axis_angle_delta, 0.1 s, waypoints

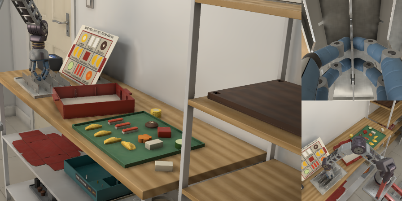R 731 349 51, 0 0 -100, 100 -5 0, 0, tips 18 -6 147, 18 7 146, -18 8 147, -18 -6 146. Base. Camera -39 -1715 657, 55 78 -31, 82 -57 4

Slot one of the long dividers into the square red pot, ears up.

position: 0.0 0.0 1.0; thumb: 0.0 3.1 -2.1; index: 0.0 -4.2 -3.3; middle: 0.0 -4.1 -3.2; ring: 0.0 3.9 -3.1
